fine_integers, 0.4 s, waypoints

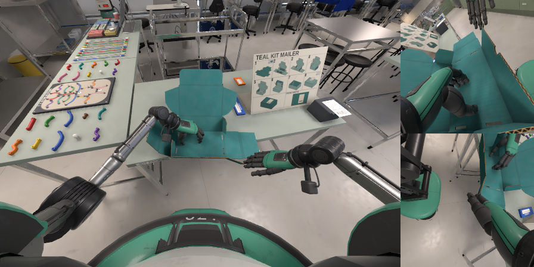R 273 -275 834, -16 -29 -94, 49 81 -33, 30, tips 55 104 74, 26 143 96, 4 153 102, -18 145 97, -40 123 86. L 450 42 798, -4 -2 -100, -19 98 -1, 62, tips 15 -8 124, 21 -85 125, 4 -86 126, -13 -86 122, -28 -88 109. Base. Head 0 50. Camera 107 0 1342, 59 0 -81, 0 -100 0
27326,-27452,83426,-8153,-29078,4995,2971,5512,10367,7425,2617,14347,9643,449,15328,10218,-1752,14479,9742,-3960,12260,8595,44983,4198,79792,2986,-30805,289,6206,1521,-830,12422,2084,-8520,12544,368,-8550,12554,-1272,-8594,12167,-2766,-8808,10937,0,0,0,-10,8734

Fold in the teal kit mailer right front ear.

23598,-24001,82426,-9045,-28731,4642,2967,5620,10402,7377,2685,14342,9647,390,15288,10233,-1825,14440,9736,-3999,12370,8366,44973,4246,79558,3009,-30755,162,6359,1523,-907,12430,2080,-8501,12543,324,-8860,12645,-1275,-8563,12156,-2760,-8793,10941,8,21,-5,-14,8726
